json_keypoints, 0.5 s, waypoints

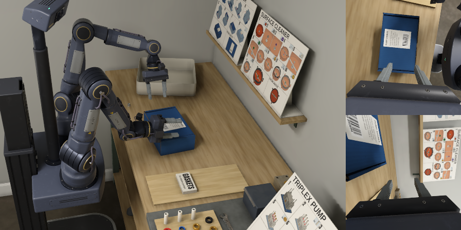R 480 -138 1026, 98 7 -16, 16 1 99, 60. L 460 120 1038, 3 -34 -94, -100 -7 -1, 60. Base. Camera -1 -1622 2102, 25 80 -54, 96 -27 4
{"right": {"points": [362.1, -146.7, 1045.2, 474.0, -138.6, 987.0, 486.5, -137.8, 1065.6]}, "left": {"points": [456.2, 161.4, 1150.2, 420.0, 117.2, 1037.3, 499.9, 123.1, 1037.8]}, "base": [0.0, 0.0, 0.000]}

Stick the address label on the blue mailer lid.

{"right": {"points": [381.5, -195.7, 1063.4, 493.5, -187.5, 1005.3, 505.9, -186.7, 1083.8]}, "left": {"points": [456.6, 246.0, 1193.6, 420.1, 202.2, 1080.7, 500.0, 208.1, 1081.0]}, "base": [-0.1, -0.2, 0.000]}
